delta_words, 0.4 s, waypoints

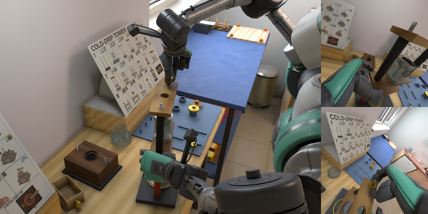R 45 406 767, 0 100 0, 21 0 98, 16, tips 15 32 124, 24 65 125, 6 61 125, -10 43 56, -22 42 51. L 20 582 631, 13 53 84, 99 0 -16, 35, tips 16 -12 124, 15 -78 125, 6 -45 62, -10 -43 56, -22 -42 51. Base. Camera 1565, 2 55 83, 100 -4 0

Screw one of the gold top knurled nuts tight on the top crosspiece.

R left 1 away 1 ccw 17 open 6t499497500i500503500m500503500r500500500l500500500 L right 0 tipaway 0 close 15t502467493i504532491m500500500r500501500l500500500 B500500500
